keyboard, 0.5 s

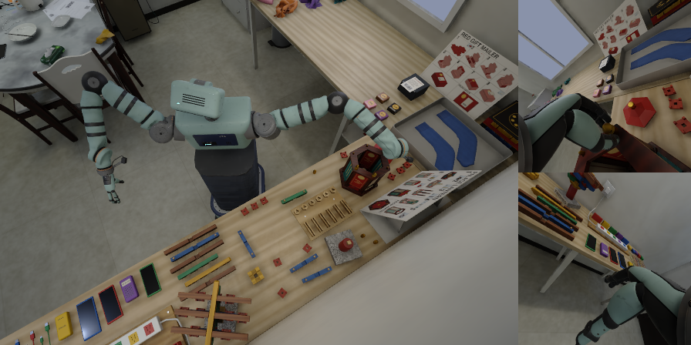R -697 1097 459, 0 100 0, 1 0 -100, 81, tips 13 -10 103, 18 89 104, 3 90 105. L 537 1055 622, 4 100 3, -32 4 -95, 22, tips 12 -22 105, 17 -57 105, 3 -57 106. Base. Camera 2052, -4 90 44, 100 4 0

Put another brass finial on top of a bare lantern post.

L> r22
